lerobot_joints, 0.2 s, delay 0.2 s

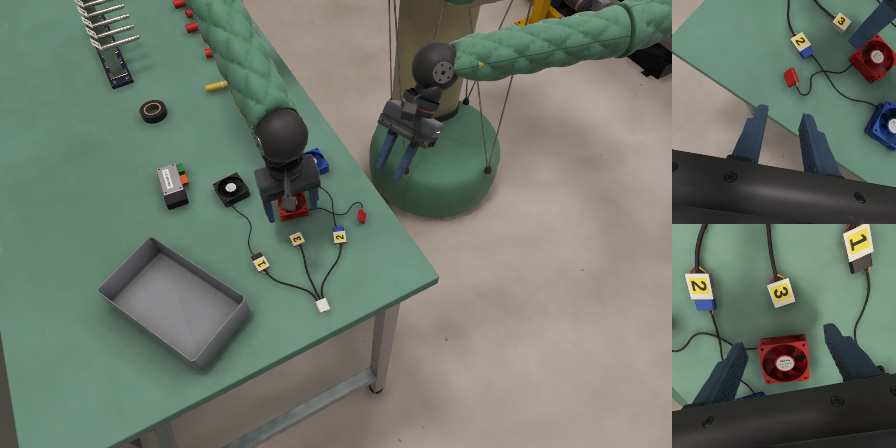R joints -24 110 1 100 104 -63 10, 640 -714 907, 1 -2 -100, 3 -100 2, 78. L joints 86 -11 -94 87 60 -60 47, 637 -506 945, 31 -50 -81, -85 -53 0, 33. Torso joints 637. Camera 1213 -788 1720, -53 15 -84, 32 95 -3
{"right_j1.pos": -24.3, "right_j2.pos": 110.1, "right_j3.pos": 0.7, "right_j4.pos": 99.9, "right_j5.pos": 103.7, "right_j6.pos": -62.7, "right_j7.pos": 10.0, "right_grip.pos": 71, "left_j1.pos": 86.3, "left_j2.pos": -10.8, "left_j3.pos": -93.6, "left_j4.pos": 86.7, "left_j5.pos": 60.1, "left_j6.pos": -60.0, "left_j7.pos": 47.5, "left_grip.pos": 30, "t1.pos": 636.6}

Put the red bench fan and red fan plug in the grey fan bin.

{"right_j1.pos": -8.4, "right_j2.pos": 111.9, "right_j3.pos": -17.9, "right_j4.pos": 107.7, "right_j5.pos": 100.9, "right_j6.pos": -50.3, "right_j7.pos": 16.6, "right_grip.pos": 71, "left_j1.pos": 88.1, "left_j2.pos": -6.0, "left_j3.pos": -92.1, "left_j4.pos": 92.9, "left_j5.pos": 61.5, "left_j6.pos": -61.8, "left_j7.pos": 48.1, "left_grip.pos": 30, "t1.pos": 637.0}
